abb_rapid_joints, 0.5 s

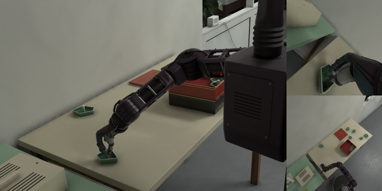R joints 83 0 -111 79 43 -61 89, 547 126 37, 5 0 -100, 98 18 5, 6, tips 12 30 104, 20 47 106, 5 48 105, -8 34 54, -18 33 49. Torso joints 648. Base. Camera -297 708 673, 68 -62 -40, -70 -71 -8
MoveAbsJ [82.7,0.4,-111.1,78.6,42.9,-60.6,89.4], vmax, fine, tool0;
g_MoveTo 5.7;
Set_thumb [12.2,29.6,104.5];
Set_index [20.4,47.3,105.5];
Set_middle [5.3,48.5,105.1];
Set_ring [-8.1,34.3,53.8];
Set_little [-18.1,33.0,48.7];
Set_torso [648.4];
Set_base [0.0,0.0,0.0];

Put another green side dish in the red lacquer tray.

MoveAbsJ [90.9,7.6,-109.5,94.1,46.6,-63.0,88.2], vmax, fine, tool0;
g_MoveTo 0.0;
Set_thumb [12.7,35.1,103.0];
Set_index [19.6,43.7,104.2];
Set_middle [5.3,45.9,104.2];
Set_ring [-8.1,34.3,51.8];
Set_little [-18.1,33.0,46.6];
Set_torso [647.1];
Set_base [-0.1,0.1,0.0];
